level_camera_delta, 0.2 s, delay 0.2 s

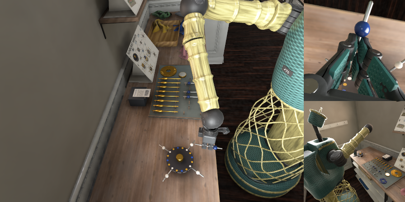R 168 874 467, 0 100 0, -27 0 -96, 4. Camera 966, -9 73 67, 99 13 0

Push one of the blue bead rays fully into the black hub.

R503533472499463501496
